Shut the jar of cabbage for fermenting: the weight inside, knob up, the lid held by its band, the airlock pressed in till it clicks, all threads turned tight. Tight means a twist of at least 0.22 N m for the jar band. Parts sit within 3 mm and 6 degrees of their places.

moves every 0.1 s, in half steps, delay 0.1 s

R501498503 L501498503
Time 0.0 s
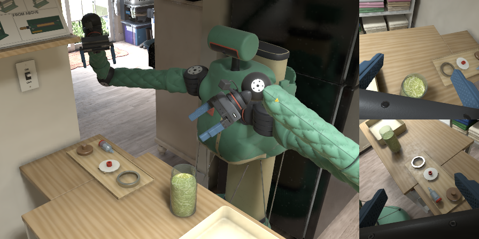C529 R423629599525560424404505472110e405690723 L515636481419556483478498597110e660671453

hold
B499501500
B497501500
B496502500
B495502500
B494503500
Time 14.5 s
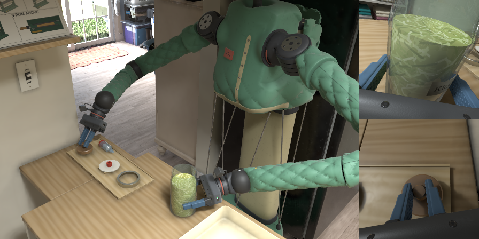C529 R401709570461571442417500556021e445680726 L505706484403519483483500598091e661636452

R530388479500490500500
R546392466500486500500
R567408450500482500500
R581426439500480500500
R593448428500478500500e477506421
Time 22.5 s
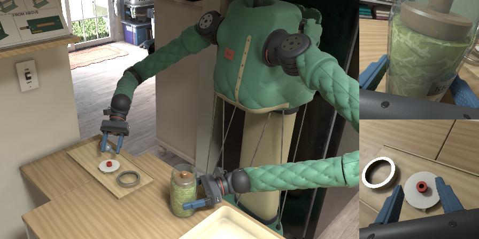C529 R435703547485563424402500519052e444686714 L505706484403519483483500598091e661636452

R497530479e501512474
R495538478e504518473
R497538483498498499500e508520477
R499528493e507514485
R499514502
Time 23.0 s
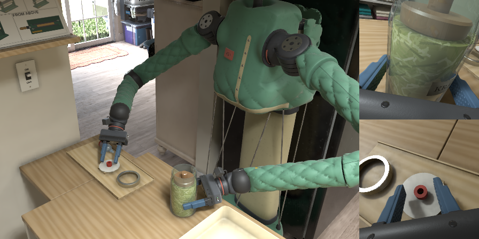C529 R434712542486563423402500518046e445689710 L505706484403519483483500598091e661636452

R500506504500500500460
R499500502500500500460
R501498503500500500460
R501498503500500500460
hold
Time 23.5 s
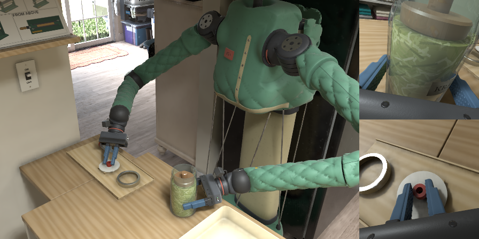C529 R434713542486563423402500518021e446690709 L505706484403519483483500598091e661636452

hold
R501494503
R501478503
R502458501
R505426498
R512402492500498500500
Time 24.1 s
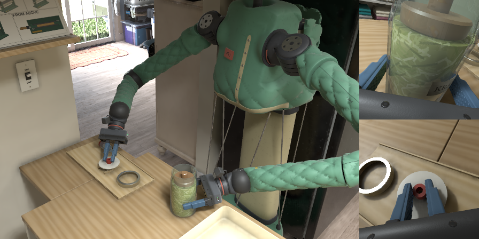C529 R434708541486563423402500518021e445689709 L505706484403519483483500598091e661636452

R526384481500494500500e464466459
R544390467500490500500e463468443
R561404454500488500500e471482425
R580418442500488500500e479494408
R588440433500488500500e487504399
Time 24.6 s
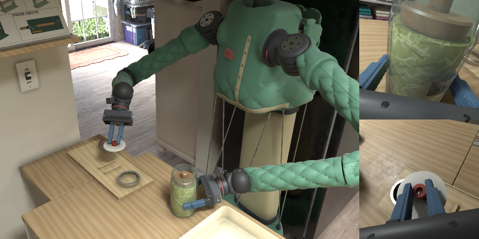C529 R444682533491563423401500511021e437682699 L505706484403519483483500598091e661636452

R595458429500488500500e496508395
R596468426498488499500e504512392
R602474424498488499500
R602476424500486500500
R601476426500486500500
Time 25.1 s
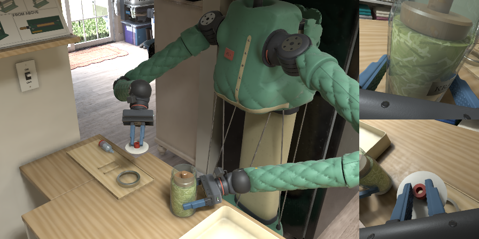C529 R469673514499563422400500501021e437684672 L505706484403519483483500598091e661636452

R599474425500488500500
R598476427498488499500
R603476426498488499500
R598478427500488500500e529492390
R588490433500492500500e532492402
